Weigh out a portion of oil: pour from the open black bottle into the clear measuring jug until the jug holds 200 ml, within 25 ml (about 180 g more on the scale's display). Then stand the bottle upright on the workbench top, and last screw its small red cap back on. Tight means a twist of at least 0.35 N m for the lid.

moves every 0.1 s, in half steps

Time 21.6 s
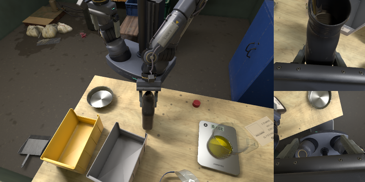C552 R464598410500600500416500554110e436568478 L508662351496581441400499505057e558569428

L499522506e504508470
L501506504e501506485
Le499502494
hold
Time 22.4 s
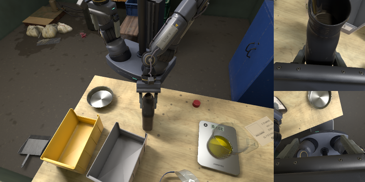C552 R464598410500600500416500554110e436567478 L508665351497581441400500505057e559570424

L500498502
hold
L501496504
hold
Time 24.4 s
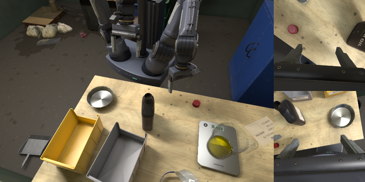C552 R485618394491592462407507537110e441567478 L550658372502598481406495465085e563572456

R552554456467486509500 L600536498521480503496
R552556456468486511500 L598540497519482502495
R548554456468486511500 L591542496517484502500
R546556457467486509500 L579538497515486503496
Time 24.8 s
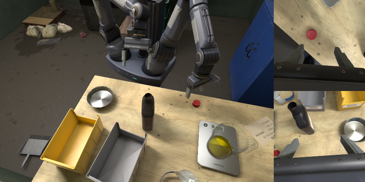C552 R496631384490579440403506525110e448567474 L571667371500600496412498453076e560569443

R544556459469486509500 L557530499511490502500
R541558462469486509500 L535518500506494499500
R536560461467486509500 L513506501
R532562462467486509500
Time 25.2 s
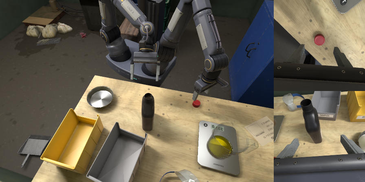C552 R505644375492563423401504514110e460569470 L577671371500600500414500450077e559569435

R527562465470486511500
R519554473473488508500 L498498502500500500500
R508544482479492507500
R502528489486494503500
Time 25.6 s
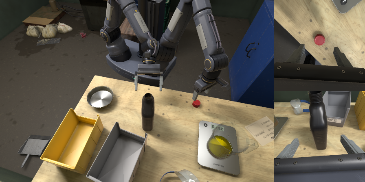C552 R509655369495548412400500505110e475573466 L577671371500600500414500450077e559569435

hold
hold
hold
hold
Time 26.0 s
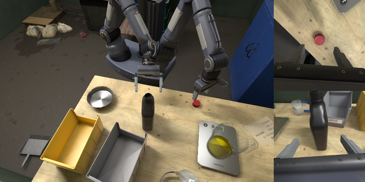C552 R509656369496547412400500504110e477574466 L577671371500600500414500450077e559569435

hold
hold
R497498503 L498500500
L498502498
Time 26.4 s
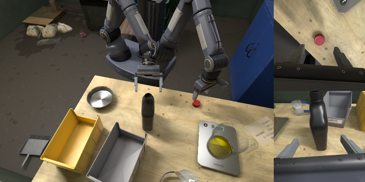C552 R509656369496547412400500505110e476574466 L577671371500600500414500450077e559569434

R498498502
hold
hold
R497508486 L499522504500500500494
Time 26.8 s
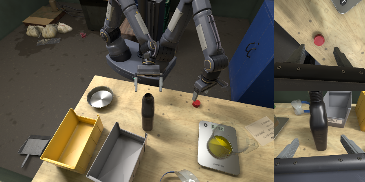C552 R509656369496547412400500504110e476574466 L577671371500600500414500450077e559569434

R497520468500502500494 L499550504
R496532448 L498568502
R496536435 L497570503
R494532436 L497556503
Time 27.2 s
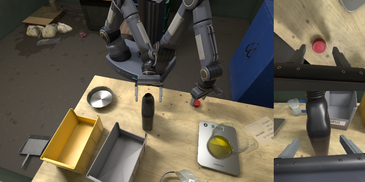C552 R508663356495547412400500506104e480580457 L577686371500600500414500450071e559570423

R496524444500500500494 L498536502500500500494
R497514460 L499516504
R496508472498500500494 L499504504498500500496
hold
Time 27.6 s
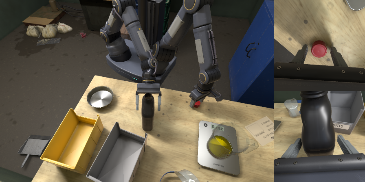C552 R508666348495547412400500506094e482585449 L577690371500600500414500450061e559571419

R500498498500500500494
R500496502
R500498502500500500494 L500498502500500500494
hold
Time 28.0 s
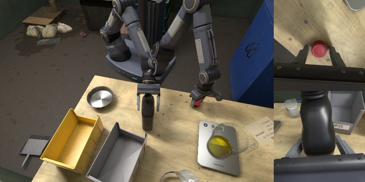C552 R508666347495547412400500506082e482585449 L577690371500600500414500450055e559571419

R499498504500500500494 L498498502500500500494
R499498504
R499498504500500498494 L498498502500500500494
hold
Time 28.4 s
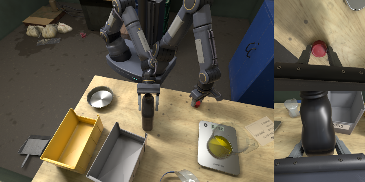C552 R508666348495547412400500506070e482585449 L577690371500600500414500450043e559571419

R498498502500500500494 L500498502500500500494
hold
R500498502500500500494 L498498502
hold
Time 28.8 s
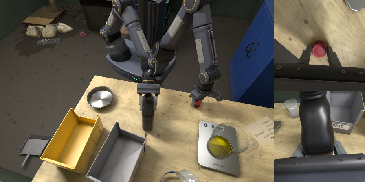C552 R508666348495547412400500506058e481585449 L577690371500600500414500449040e559571419

R500500502500498500494 L498498502500500498494
hold
hold
hold
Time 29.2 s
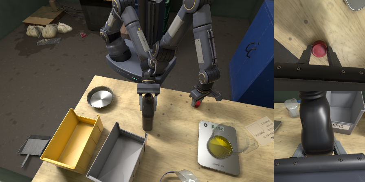C552 R508666348495547412400500505057e481585449 L577690371500600500414500450040e559571419

R500500502500500500494
hold
hold
L500474502
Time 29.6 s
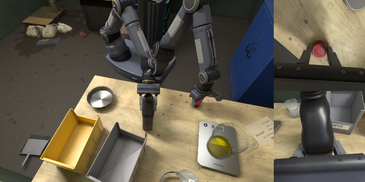C552 R508666348495547412400500505057e481585449 L577689371500600500414500449040e559571419

L498448502500498500500
L497422503500496500500
L496408501500496500500
L494398499500496500500
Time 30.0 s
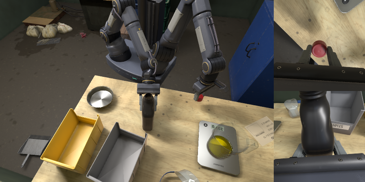C552 R508666348495547412400500506057e481585449 L576672371501600500415500447040e559569432

L492394500500494502500
R500500502500500500500 L487394499500494502500
L483396496500496500500
L476398493502494500500
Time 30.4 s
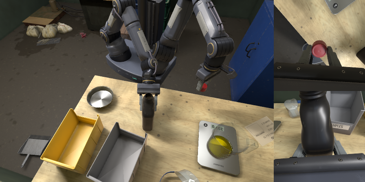C552 R508666348495547412400500506057e482585449 L573649370500600499417500444040e560569444

L470402492502494500500
L459404489500494500500
L445414484500494500500
L427432477500494502500
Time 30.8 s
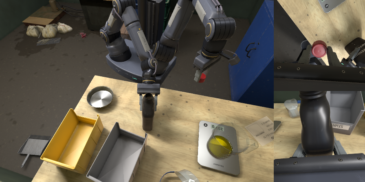C552 R508666348495547412400500506057e482585449 L563629367501600500420501440040e561570446

L414452472500494502500
L407466470500494500500
L403476469500494500500
L401484469500494502500
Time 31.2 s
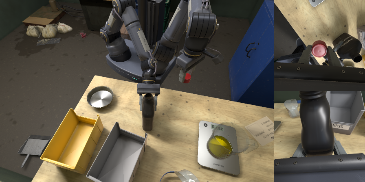C552 R508666348495547412400500506057e482585449 L543623359501600500423501436040e562569437

L399490469498494502500
L399494469498496500500
L403498471500496500500
L403502471500496502500
